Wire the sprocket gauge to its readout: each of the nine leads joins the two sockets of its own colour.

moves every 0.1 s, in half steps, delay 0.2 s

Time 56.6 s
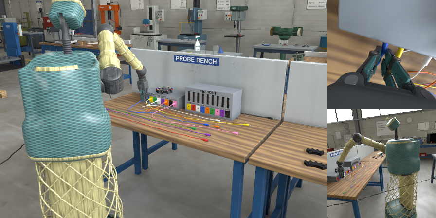C518 R456675858505600506582500442013e401536784

hold
R496498498500500500511
hold
hold
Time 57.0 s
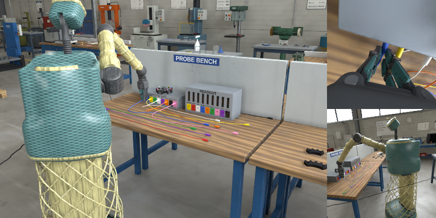C518 R455675858505600506582500442013e400536784

hold
R498488496
R488468491500496502500
R471452488500488500500
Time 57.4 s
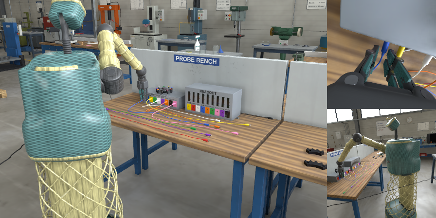C518 R455675858505600506582500442024e400536784

R450446489500474500500
R432456492500466500500e470460466
R426468496500462500500e470468470
R424480494500462500532e473474475
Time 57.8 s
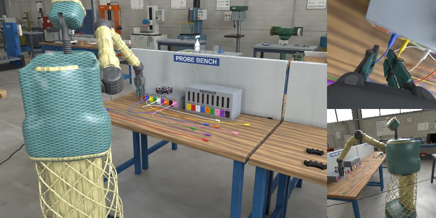C518 R447665856503600507588500453024e397528779

R422486494500462500500e477476477
R418490496500462502500e479482479
R418496496500460502500e487482481
R418498496500460500500e507476484
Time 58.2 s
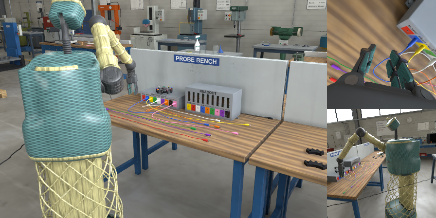C518 R431661855502600508598500480052e391522773

R418498496500462500500e509478486
R418498496500462502500
R416498496500462502500
R416500496500462500500
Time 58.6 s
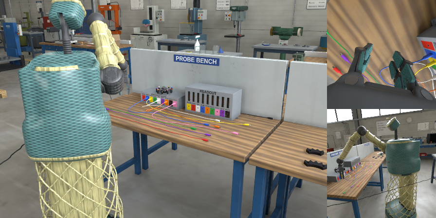C518 R413661853499600508600500509056e390517769

R418500494500462500500
R418500494500462502500e506492496
R418500496500462502500e512492499
R420502498500462502500e500498500
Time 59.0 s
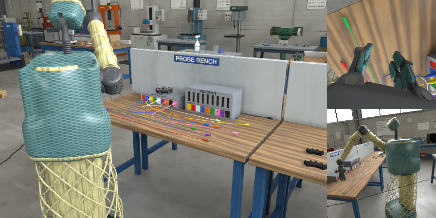C518 R396661852497600508593499537056e387516766

R418504496500462502500
R418508496500462500500
R422512496500462500500
R428524496500464502500
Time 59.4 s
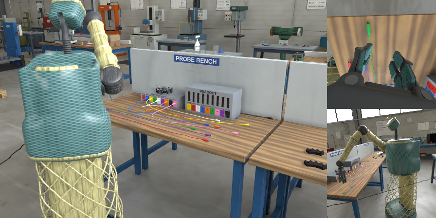C518 R378661851495600506579500562056e386515766

R436542495500466502500
R456550496500476502500
R480546499500488500500
R494532498
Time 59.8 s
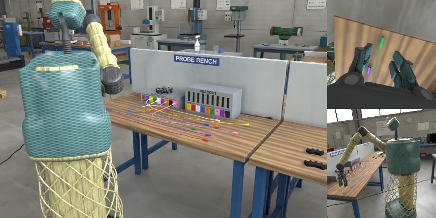C518 R363668850493600505560500580056e383520768

R500514498
hold
hold
hold
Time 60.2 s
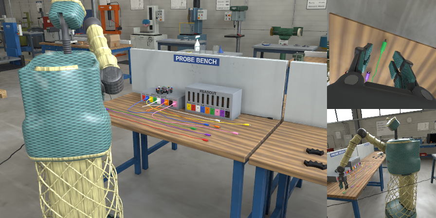C518 R362674850493600504558500582056e382525772

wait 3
R504520498502502500468
R510542497
R510554497e501532520
R506548498e499530518
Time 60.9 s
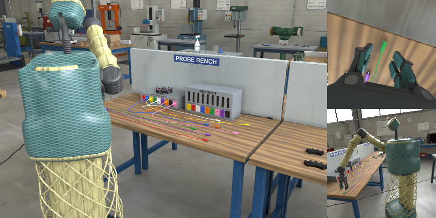C518 R363676850493600505558500581051e383525772

R500534496e497524514
R500520498e500514508
R500510500e500508504
Re500504502
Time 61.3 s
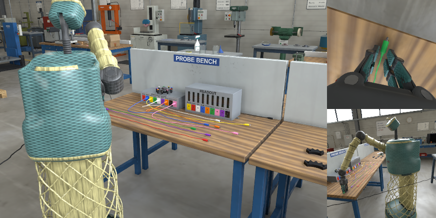C518 R364685849493600505558500581024e383531776

R500504500500500500476
hold
hold
R500504500
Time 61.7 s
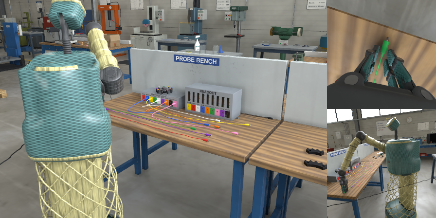C518 R364686849493600505558500581018e383532776

hold
hold
R502480500500502500500
R508454500500506500500
R524426499500518500500
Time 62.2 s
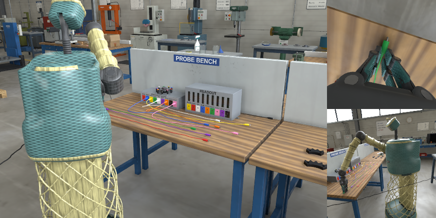C518 R364686849493600505558500581013e383532776

R542418494500530500500e504440462
R558424493500536500500e506444462
R568438494498538500500e510454468
R576454494498540500500e513464477
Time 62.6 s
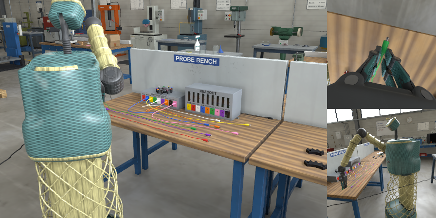C518 R367675849493600506566500575013e384522770

R583468492498540500500e517472485
R591482493500538500500e520482493
R594490493500538498500e524488497
R599496491498538498500e526492501
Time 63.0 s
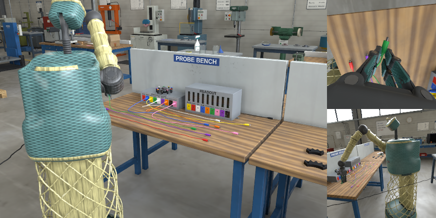C518 R382663848495600508585500553013e387514765

R599498491498538500500e528494505
R599500489500538500500
R601500491500538498500
R601500491500540498500
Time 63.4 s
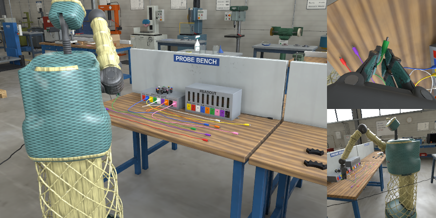C518 R403661847497600508596501527013e394511766

R601500491500540498500
R601500491500538498500
R599500491500538500500e527508513
R599502489498538500500
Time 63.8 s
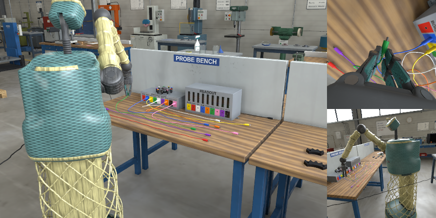C518 R428661845500600509600501495013e401511768

R599506489498538498500
R597512491500538498500
R591520493500538498500
R581538492500534500500
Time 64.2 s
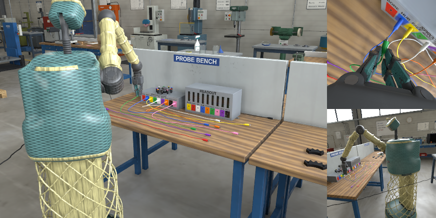C518 R446661843501600507595501470013e408513771

R562554493500528500500
R534556496500516498500e518540531
R512542501e505530520
R498520500e501516510
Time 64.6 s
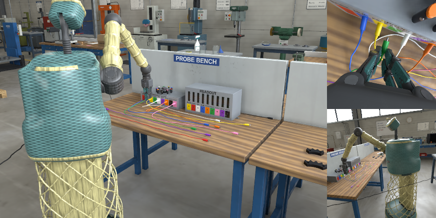C518 R466669841503600506583501444013e417520777

R496504498e500504502
hold
hold
hold
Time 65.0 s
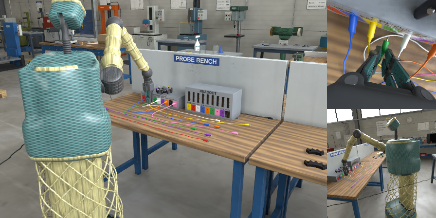C518 R468675842505600506582500442013e418524780

hold
hold
hold
R500500500
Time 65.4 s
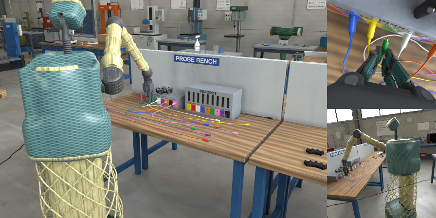C518 R468675841504600506582500442013e418524780

R504500504500502500500
R509498511
R511496515
R511498515
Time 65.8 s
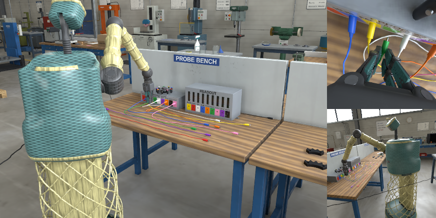C518 R468675842504600506581500442013e418524780

R509498515
R509498515502500500500
R511498515502500498500
R513498517504500498500
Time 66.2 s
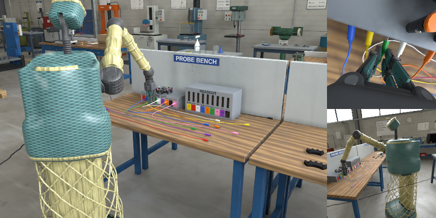C518 R471675845504600506581500442013e419526781

R511498517
R507498512
R506498508
R502498504502500498500
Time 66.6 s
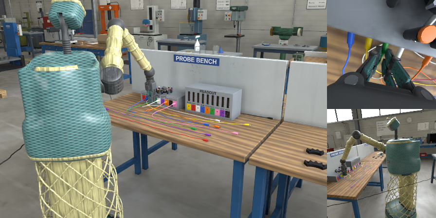C518 R472675847504600507581501442013e420527782

R502498502
hold
hold
R500498500
R498498498500500500500
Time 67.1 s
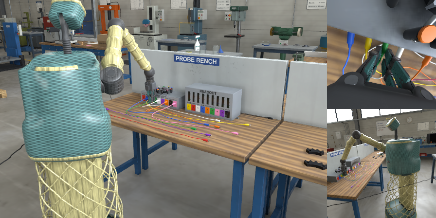C518 R472675847504600507581500442013e420527782

hold
hold
R498498498500500500511
hold
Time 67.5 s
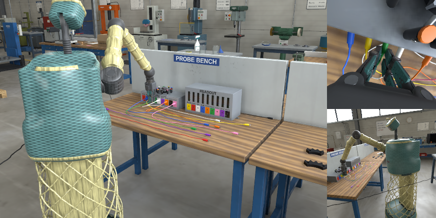C518 R472675847504600507581500442013e420527782

hold
hold
R498496500
R492478494500498500500
R483458487500494500500
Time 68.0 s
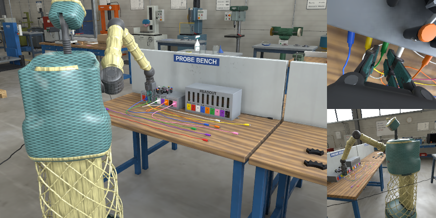C518 R472675847504600506581500442024e420527782

R463448484500482500500e474456469
R443450485500470500500
R433462486500464500500
R433474486500462500532
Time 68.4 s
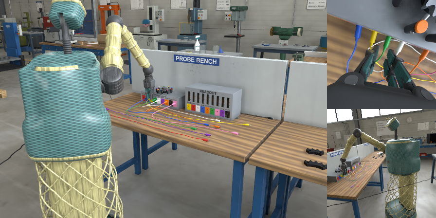C518 R468668844504600507585501447024e417520778

R431484486500460500500
R427490484500462500500
R423492484500462500500
R423494484500462500500e483480481
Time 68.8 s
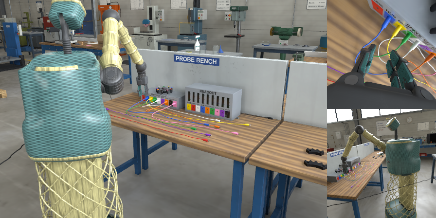C518 R453662841502600508596500473052e413512771

R425496484500462502500e483482483
R425500484500462502500e487486485
R423500484500462500500e491486484
R423498484500462500500e491486484
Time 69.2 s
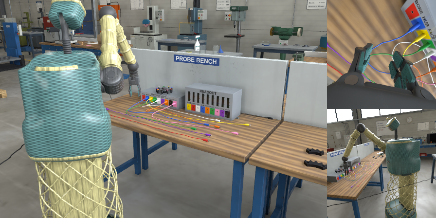C518 R437660838500600509600500501056e410507766

R423498484500462502500e489488487
R425500484500462502500e489490489
R425500484500462500500e489492489
R425500484500462500500e489494489
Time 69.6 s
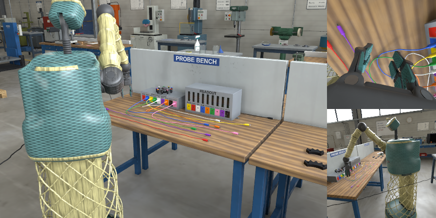C518 R421660834498600509596500529056e406504763

R425502486500462502500e488496493
R425506486500462502500e488500497
R427512486500462500500
R429518484500462500500
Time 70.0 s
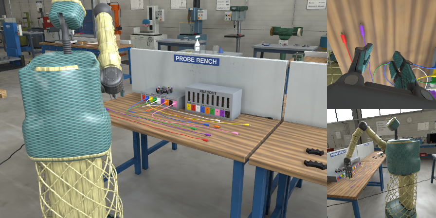C518 R405661831495600508583500555056e403503761

R437534487500464502500
R448548489500470502500
R470550494500482502500
R488540497
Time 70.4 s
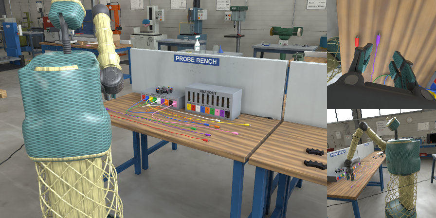C518 R389665827494600506565500576056e400505762

R500522498
R502506498500500500500
hold
hold
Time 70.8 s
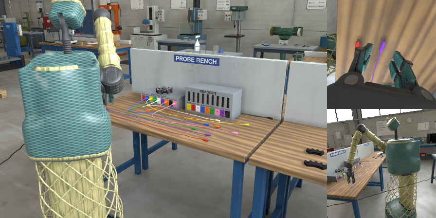C518 R386674827492600505558500581056e400511767

hold
hold
hold
R504522494500502500468
R507544490
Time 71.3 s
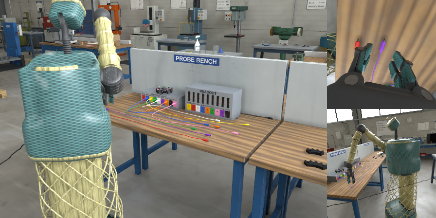C518 R386674827493600505558500581056e400511767

R506554492500502500500
R504546496
R500534498
R498520498
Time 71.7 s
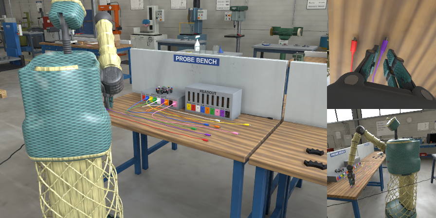C518 R387682826493600505559500580024e401515771

R500510500
R500504500500500500490
R500504500500500500490
R500504500500500500480
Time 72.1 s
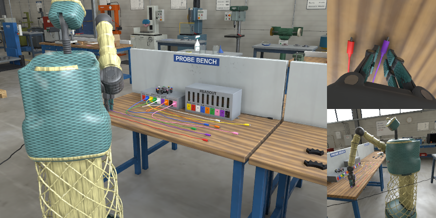C518 R387686825493600505559500580024e401519774

hold
hold
R500504500
hold
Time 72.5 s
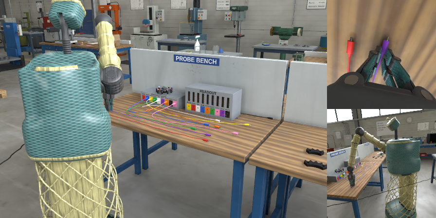C518 R387686825493600505559500580013e401519774

hold
R502480500500502500500
R506454500500506500500
R522430501500518500500
R540420498500530500500e497444452
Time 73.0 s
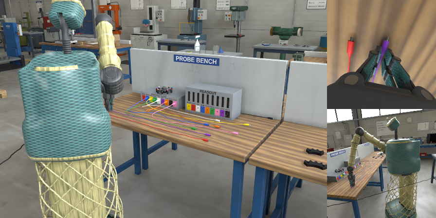C518 R387686825493600505560500580013e401518773

R552424501500536500500e498448454
R560438503498538500500
R570454504498538500500
R578468504498538498500
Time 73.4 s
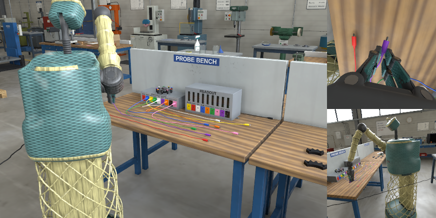C518 R395669825494600507574500567013e401507764

R584478502500538498500
R586486502500538498500
R590494503500538498500
R594498503500538500500
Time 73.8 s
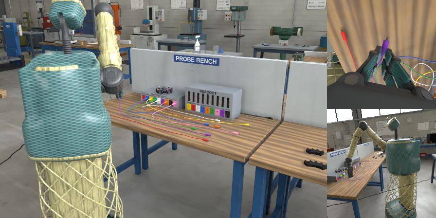C518 R411661826496600508590500544013e406502760

R594500503500538500500e524506509
R594500503500538498500e517510511
R592500503500538498500e519510513
R594500501500538498500e523512513
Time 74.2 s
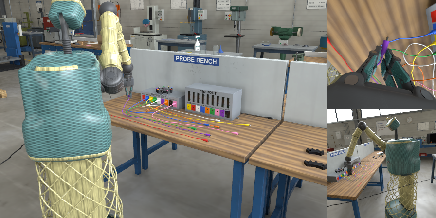C518 R431660827498600509599501516013e412502761

R596500501500538498500
R594500503500540500500
R592502505500538500500
R592506503498538498500
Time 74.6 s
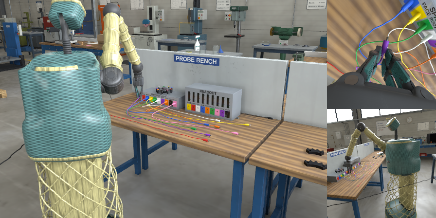C518 R451661828501600509599500488013e418504764

R590512503500538498500
R586520502500538498500
R576538500500534498500e524544537
R560554501500528498500e526550539
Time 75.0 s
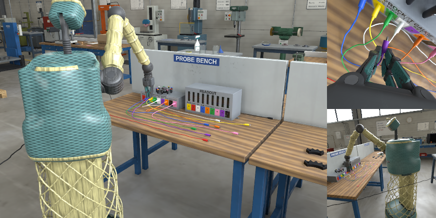C518 R471662829503600508592500460013e425508768

R532554502500516498500e524542531
R510542501e517528521
R498520498e507512510
R496504498502500500500e504504502
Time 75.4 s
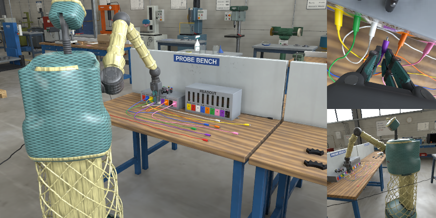C518 R484672830505600506582500442013e431518776

Re500500498
hold
hold
hold
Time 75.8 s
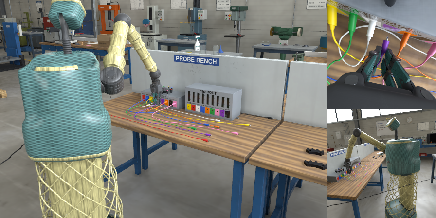C518 R484675829505600507582500442013e432519777

hold
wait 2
R506500508
R509500516
R511500519
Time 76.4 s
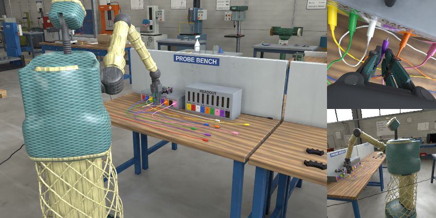C518 R484675829505600507582500442013e432519777

R509500515
R509500513
R511500515
R511500517502500498500
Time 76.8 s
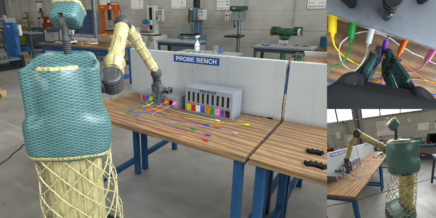C518 R486675833505600507582500442013e432521779

R511500519
R509500516
R505498510
R504498506
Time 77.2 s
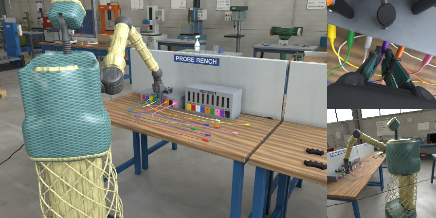C518 R488675835505600507581500442013e433523780

R500498502502500498500
hold
hold
R498498500
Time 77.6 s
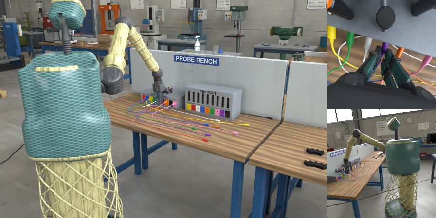C518 R488675835505600506581500442013e432523780

R498498498500500500500
hold
hold
R498498498500500500511
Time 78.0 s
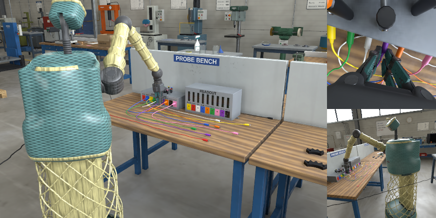C518 R488675835505600506581500442013e432523780

hold
hold
R498498500
R498496500
